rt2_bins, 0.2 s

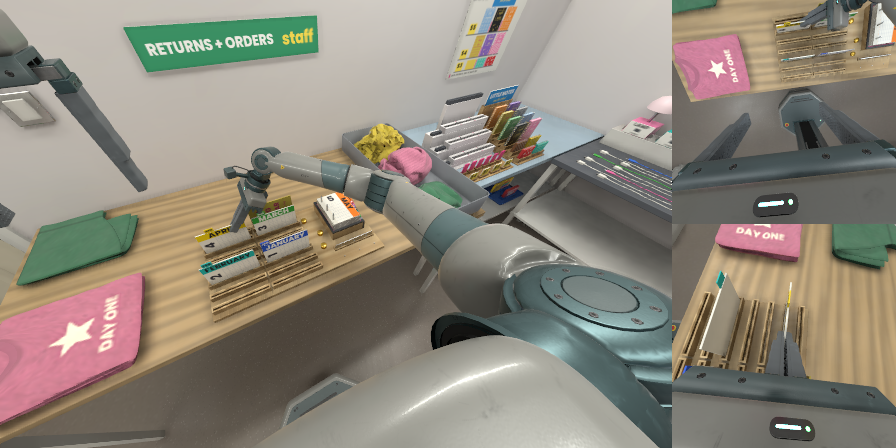R 701 38 907, 1 62 -79, 100 -1 0, 2. L 462 155 1279, 0 0 -100, 0 -100 0, 128. Base. Camera 127 -36 1463, 59 -31 -75, -46 -89 0

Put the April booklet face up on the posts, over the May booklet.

0 128 128 155 128 128 128 255 128 128 128 128 128 128 0 128 128 128
